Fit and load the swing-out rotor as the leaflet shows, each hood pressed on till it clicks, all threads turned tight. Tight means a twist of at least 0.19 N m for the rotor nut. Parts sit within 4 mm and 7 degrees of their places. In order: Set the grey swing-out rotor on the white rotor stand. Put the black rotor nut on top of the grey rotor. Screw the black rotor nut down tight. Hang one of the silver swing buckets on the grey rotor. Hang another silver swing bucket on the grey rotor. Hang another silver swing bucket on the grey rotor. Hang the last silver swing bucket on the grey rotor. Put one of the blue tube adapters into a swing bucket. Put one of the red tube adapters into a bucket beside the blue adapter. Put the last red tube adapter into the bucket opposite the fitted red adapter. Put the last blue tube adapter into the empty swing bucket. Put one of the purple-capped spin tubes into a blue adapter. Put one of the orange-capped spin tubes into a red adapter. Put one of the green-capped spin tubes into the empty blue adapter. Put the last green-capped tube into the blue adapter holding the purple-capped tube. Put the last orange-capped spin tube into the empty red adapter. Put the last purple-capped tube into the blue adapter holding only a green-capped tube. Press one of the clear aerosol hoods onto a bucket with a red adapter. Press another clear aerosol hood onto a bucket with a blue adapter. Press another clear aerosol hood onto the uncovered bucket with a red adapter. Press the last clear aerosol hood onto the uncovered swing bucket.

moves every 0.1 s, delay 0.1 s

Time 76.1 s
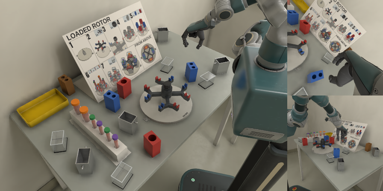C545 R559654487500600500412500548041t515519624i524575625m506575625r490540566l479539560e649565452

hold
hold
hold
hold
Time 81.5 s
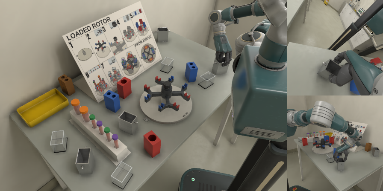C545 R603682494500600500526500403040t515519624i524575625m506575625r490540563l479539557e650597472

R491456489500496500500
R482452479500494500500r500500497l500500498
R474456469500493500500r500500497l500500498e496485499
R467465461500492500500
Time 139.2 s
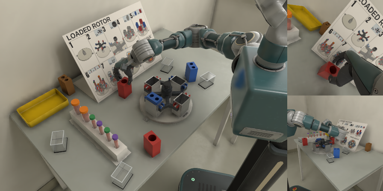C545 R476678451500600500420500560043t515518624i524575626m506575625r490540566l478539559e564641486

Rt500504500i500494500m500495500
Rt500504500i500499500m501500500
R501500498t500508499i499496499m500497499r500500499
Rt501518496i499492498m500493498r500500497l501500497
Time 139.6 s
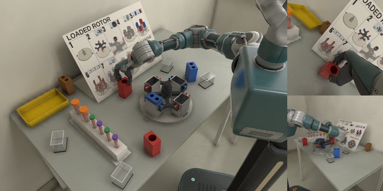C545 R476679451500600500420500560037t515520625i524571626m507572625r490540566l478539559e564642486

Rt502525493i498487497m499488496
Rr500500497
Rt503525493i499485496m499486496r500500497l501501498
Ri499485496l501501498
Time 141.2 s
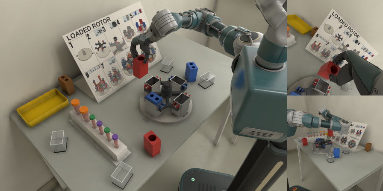C545 R499645450499600500427499568033t515522624i524570625m507570625r490542556l478542551e570624493

R521514497
R509515498
R503511499
hold
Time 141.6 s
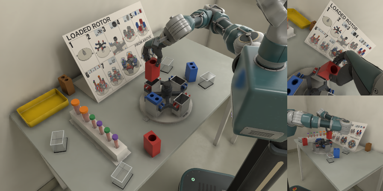C545 R510651450500600500428500570033t515522624i524570625m507570625r490542556l478542551e579623495

hold
hold
hold
hold
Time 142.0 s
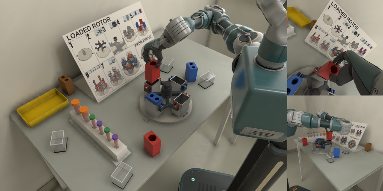C545 R510652450500600500428500570033t515522624i524570625m507570625r490542556l478542551e579623495

hold
hold
R500503499
R500508499
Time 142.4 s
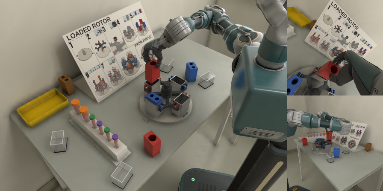C545 R510652450500600500428500570033t515522624i524570625m507570625r490542556l478542551e579623495

R500510499
R501510499
R501511499
R501514498
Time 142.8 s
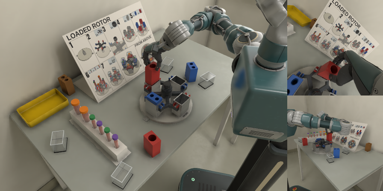C545 R509656450500600500428500570033t515522624i524570625m507570625r490542556l478542551e581624495

R500520498
R500525499
R501527499
R501526499
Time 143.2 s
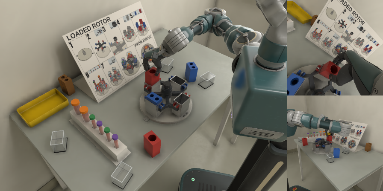C545 R509665450500600500428500569033t515522624i524570625m507570625r490542556l478542551e582626494

R501520499
R501512498
R501505498
hold
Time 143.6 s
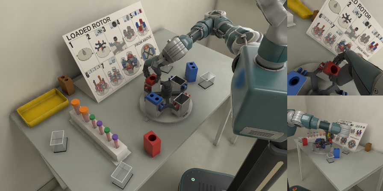C545 R510674450500600500428500570033t515522624i524570625m507570625r490542556l478542551e584629494

hold
hold
hold
hold
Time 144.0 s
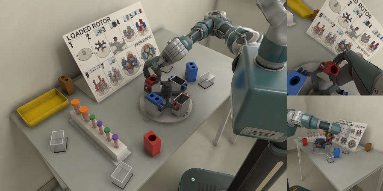C545 R510674450500600500428500570033t515522624i524570625m507570625r490542556l478542551e584629494

hold
Rt503524494i499488497m499488496
Rt501511498i499494499m499495498
R500498499t500499500i500501500m500501500
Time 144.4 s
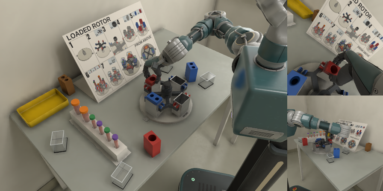C545 R510674450500600500428500570033t515522624i524570625m507570625r490542556l478542551e584629494

R500496499
R501490499t500499500i500502500m501502500
R500485497500498500500t500501500i500501500m500501500
R495485490500490500500t500499500i500502500m500502500
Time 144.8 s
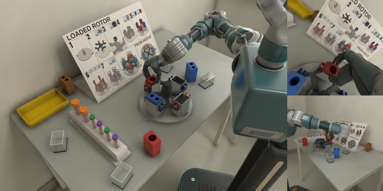C545 R509672450500600500428500569038t515520624i524572626m507572625r490542556l478542551e583628494

R490488482500480500500t500493500i500507500m500507500r500500503l501499503
R486493474499470500500t500490500i500510500m500510500r500499503e500493501
R485495470499462500500t500492500r500498507l501498506
R486496470500457500500t500496500r500499504
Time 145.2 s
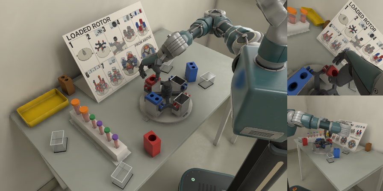C545 R505668443500600500412500548049t515514625i524578626m507579625r490542558l478541553e582627494

R487498470500455500500r500499503
R489499471499454500500r500500502l500500502
R490499472499454500500l500500502
R492498473499453501500r500500502
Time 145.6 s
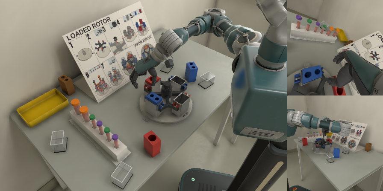C545 R500667431501600500401501485057t515510625i524582626m507583625r490540563l479539557e581626494

R493498474499453501500r500500502l500500502
R495499474499453500500
R496500474499452500500
R497500474499452500500r500500501e461509486
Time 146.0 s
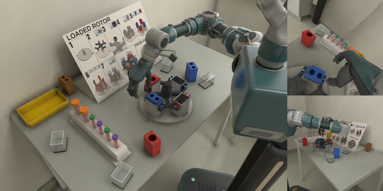C545 R496666420500600500433501426057t515510625i524582626m507583625r490541565l478539560e572629492

R498499475500452500500
R500499475500452501500
R501500474499452500500
R501500475500453500500
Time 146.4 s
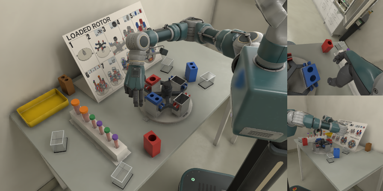C545 R495666410500600500497500400057t515510625i524582626m507583625r490541566l478539560e554633485

R502499475500453500500
R503500474500453500500e457499464
R504500473500453500500e459494462
R506500473500453501500e462481464
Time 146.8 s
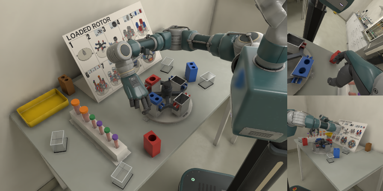C545 R496666399500600500562500421057t515510625i524582626m507583625r490541566l478539560e535635470

R507500472500453501500e464467465
R508500472500454500500e466459463
R510501471500455500500e470457460
R512502470499456500500e474454456
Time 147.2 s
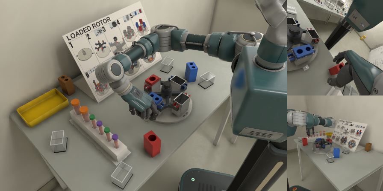C545 R498667388500600500598500479057t515510625i524582626m507583625r490541566l478539560e519623455

R513502469499458500500e479460453
R513504471500464500500e485470456
R513505475500472500500e490483464
R510507483500481500500e494496476
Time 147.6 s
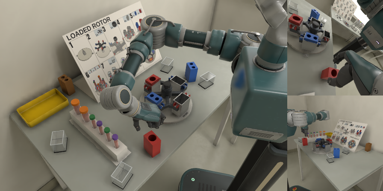C545 R503668375500600500592500539057t515510625i524582626m507583625r490541566l478539560e510606436

R506508490500489500500e497502487
R503506496
hold
hold
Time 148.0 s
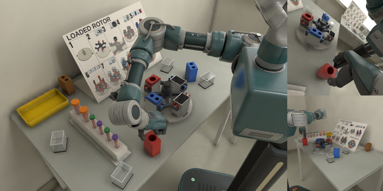C545 R506671371500600500583500556057t515510625i524582626m507583625r490541566l478539560e508606429

R501500499
hold
hold
hold
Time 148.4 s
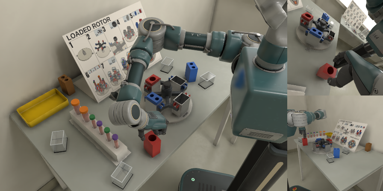C545 R506671371500600500583500555057t515510625i524582626m507583625r490541566l478539560e508606429

R501503499500498500500t500503500i500497500m500497500
R502508499500497500500t500505500i500495500m500495500
R503513499i500495500m500495500
R503516499500499500500t500504500i500495500m500495500
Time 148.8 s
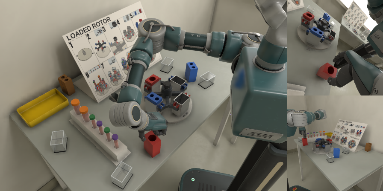C545 R506672371500600500582500557053t515512625i524580626m507580625r490541566l478539560e508607428

R501515499t500504500i500494500m500495500
R500510500t500504500i500494500m500495500
R501505500t500504500i500494500m500495500
Rt500504500i500499500m500495500
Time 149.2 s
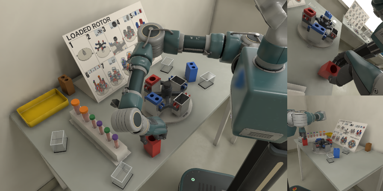C545 R506678371500600500581500558042t515517625i524573626m507574625r490541566l478539560e508610428

Rt500505500m500495500
Rt500501500i500498500m500499500
R500498499t500510498i499492499m499495498r500500499l501500498
R501491499t501519495i499488497m499490496r500500497
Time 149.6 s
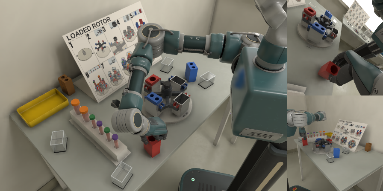C545 R507679371500600500581500558037t515520625i524572626m507571626r490541566l478539560e508611428

R501481500500502500500t502526492i498486496m499487495l501500497e501487503
R503466503500509500500t502525493r500500497e503479510
R506455507500516500500t502526493i498486497m500487496r500500497l500500497e507476522
R512451516500523500500e512476534
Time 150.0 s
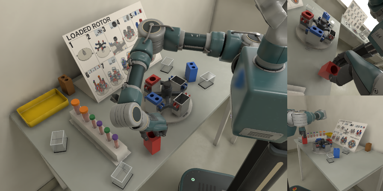C545 R507671371500600500584500554034t515521624i524570625m506570625r491540563l479539557e508606430

R518454524500528500500r499500497l500500498e518477545
R523462531500531500500r499500497l500501498e525481553
R526472536500532499500e533486559
R528480539500533499500r500501497l500501498e541491562
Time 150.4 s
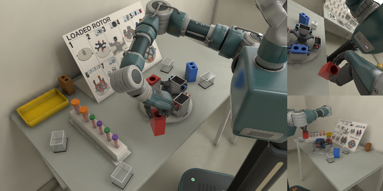C545 R515651383499600500599501512033t515521624i524569626m507569625r490540559l479540554e520594454

R529486540500534499500e549495562
R530491541500533499500e557499559
R530495542501532500500r500501499l500501498e565504556
R531498543501530500500e572509550
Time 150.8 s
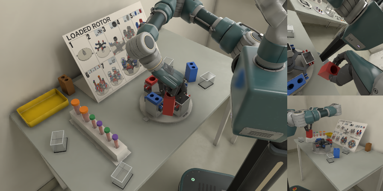C545 R525646398500600499595500469033t515521624i524569626m507569625r490541557l478541552e537593474

R530501542500526499500e575513542
R526505535500520499500r500501499
R520510526500514500500
R511514514501507500500
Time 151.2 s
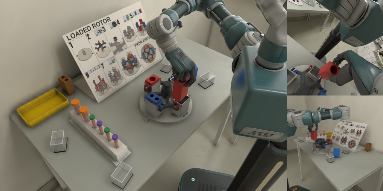C545 R538647416500600499577500436033t515521624i524569626m507569625r490542556l478542551e567598492

R504514504
R500509499
R500503499500500500500
hold
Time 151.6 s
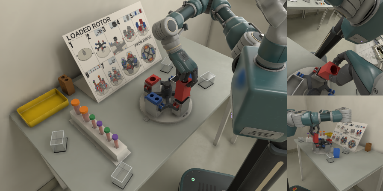C545 R540652420500600500572500431033t515521624i524569626m507569625r490542556l478542551e574602494

hold
hold
hold
hold
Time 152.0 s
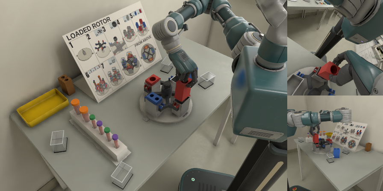C545 R540652420500600499572500431033t515521624i524569626m507569625r490542556l478542551e574602494

hold
hold
R502502499
R503506499
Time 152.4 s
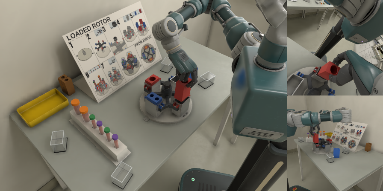C545 R540652420500600499572500431033t515521624i524569626m507569625r490542556l478542551e574602494

R502509499
R501510499
R500512498
R501514498
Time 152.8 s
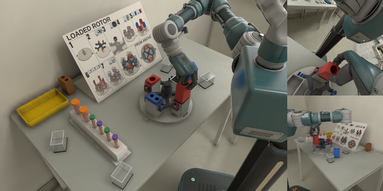C545 R541656420500600500572500431033t515521624i524569626m507569625r490542556l478542551e574603494

R501520498
R501526498e497506499
R500527499e498505500
R500524498
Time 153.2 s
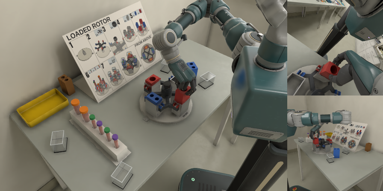C545 R541665420500600500572500431033t515521624i524569626m507569625r490542556l478542551e573606494

R501518498
R501511499
R500505499
hold
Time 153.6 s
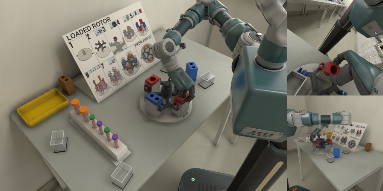C545 R541673420500600500572500431033t515521624i524569626m507569625r490542556l478542551e572608494

hold
hold
Rt501514497i499493498m499494498
R501498499t500501500i500499500m500499500
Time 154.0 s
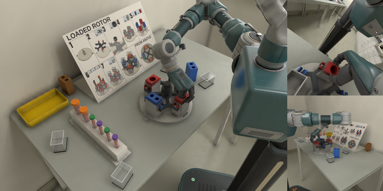C545 R541674420500600500572500431033t515521624i524569626m507569625r490542556l478542551e571609494

R501497499t500499500i500501500m500501500
R501496499t500499500i500502500m500502500
R501490498t500499500i500502500m500502500
R501483499500501500500t500501500i500500499m500500499
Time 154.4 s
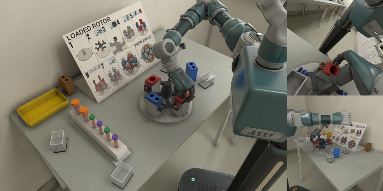C545 R541673420500600500572500431038t515519625i524571626m506571626r490542556l478542551e572608494

R502478502500503500500t500495500i500506500m500505500r500499502l500499501
R503477507501507500500t500490500i500512500m500511500r500497503l501497503
R507483518500515499500t500492500i500511500r500498506l500499504
R511490529500523499500r500499504l501499503
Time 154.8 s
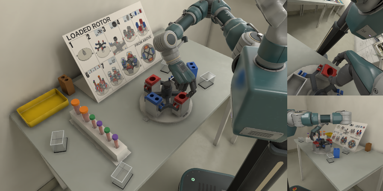C545 R541665422499600500569500427047t515515625i524577626m506576626r490541557l478540552e576606495

R514495535500531500500r500500503l501500505
R514498535501536500500r500500502
R512499534501538500500r500500502l500500504
R511500533501540500500t500501500r500500502e570519478
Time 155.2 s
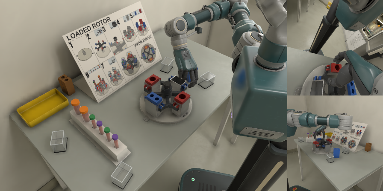C545 R547662438500600499525499403058t515510625i524583625m506583625r490540563l479539558e614613493

R511501532501541500500r500500502e567520473
R512501531500540500500r500500502e560518469
R512501531500540499500r500500502e554514467
R511501531501541499500e548513465
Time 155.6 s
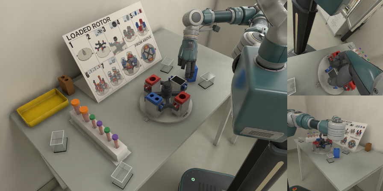C545 R551662450500600499474499404057t515511625i524583625m506583625r490540565l478539559e634619484

R511502532501540500500i500499500
R511503533501539500500
R511505535501538500500
R511507535501536500500e525503471
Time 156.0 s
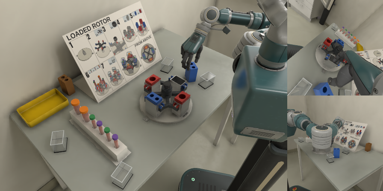C545 R556663464500600499424500435057t515511625i524583625m506583625r490540566l479539559e652623470

R511510531501529500500e517505477
R508513525500522500500
R504514516500514500500
R502513507501507500500
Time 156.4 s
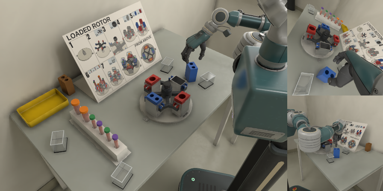C545 R561668479500600499403499477057t515511625i524583625m506583625r490540566l479539559e661624459

R500507501501503500500
hold
hold
R499500499
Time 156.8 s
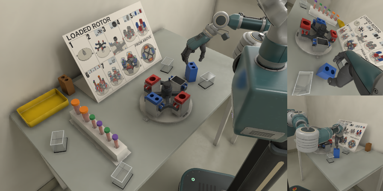C545 R562671480500600500402500481057t515511625i524583625m506583625r490540566l479539559e661623458

hold
hold
hold
hold
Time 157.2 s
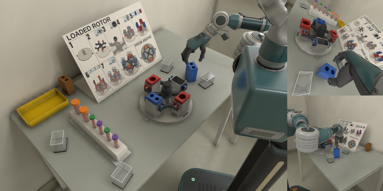C545 R562671480500600500402500481057t515511625i524583625m506583625r490540566l479539559e661623458

R498500499
hold
hold
hold
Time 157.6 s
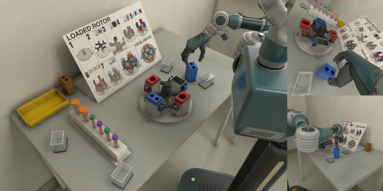C545 R561671480500600500402500481057t515511625i524583625m506583625r490540566l479539559e661623459

R499504499t500505500i500495500m500495500
R498509499500499499500
R498514499i500495500m500495500
R498516500500499500500t500504500i500495500m500495500
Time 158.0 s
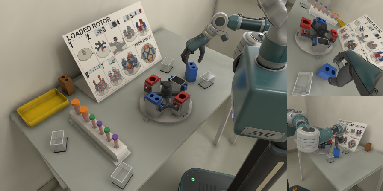C545 R561673480500600500402500480049t515515625i524578626m506579626r490540566l479539559e660623459

R499514499t500504500i500495500m500495500
R499510499t500504500i500495500m500495500
R499505499t500504500i500495500m500495500
Rt500505500i500495500m500495500
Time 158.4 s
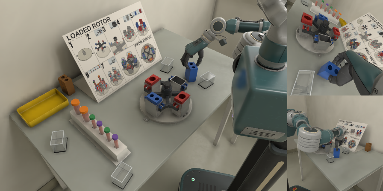C545 R561679480500600500402500479039t515519625i524572626m506573626r490540566l479539559e660624460

Rt500499500i500494500m500494500
R500500499t500505499i500497499m500498499
Rt501515497i499494498m500494497r500501498l500500498
Rt502527493i499491497m500491496r500500497
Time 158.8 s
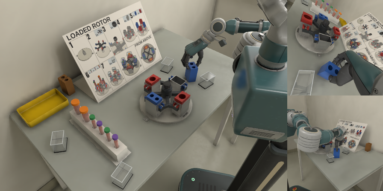C545 R561679480500600500402500479036t515518625i524569626m506569626r490540566l479539559e660624460

Rt503528493i498488497m499489496l501500497
R499494499i498487497m499487496r500500497e499503500
R499485499500499500500r500500497l501501498e498502501
R498470497500495500500r500500497l501501498e499498503
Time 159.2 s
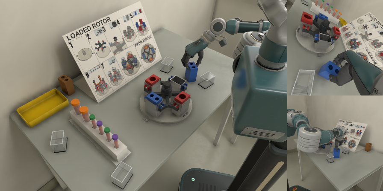C545 R561678480500600500402500479034t515522624i523570625m506570625r490540563l479539556e660624459

R496456495500491500500i499486496r500500497l500500498e494497509
R492449489500486500500l500500498e488497516
R487447483500482500500r500501497l500500498e481496524
R480453473500480500500e475494530
